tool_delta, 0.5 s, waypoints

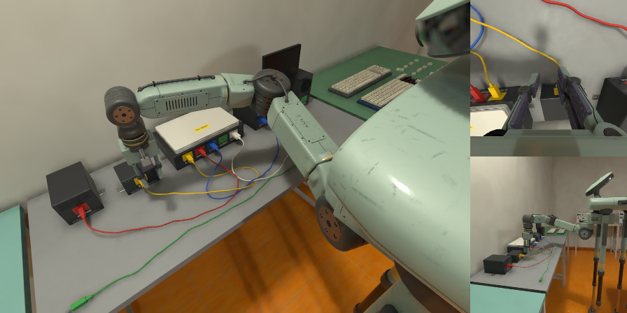R -277 502 483, -4 100 7, -87 0 -50, 33. Base. Camera 591, -4 67 74, 100 6 0

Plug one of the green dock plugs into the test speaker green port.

R555315492505501568501 B500500500
